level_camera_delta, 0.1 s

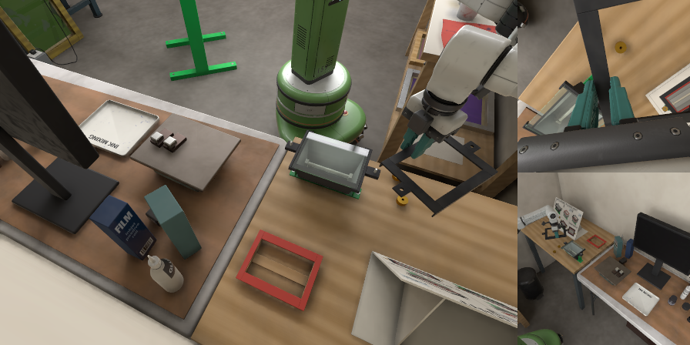R 326 504 419, 0 100 0, 51 0 -86, 20. Base. Camera 692, -2 81 58, 100 3 0

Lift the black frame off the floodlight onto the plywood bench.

R540500473499469500480 B500500500
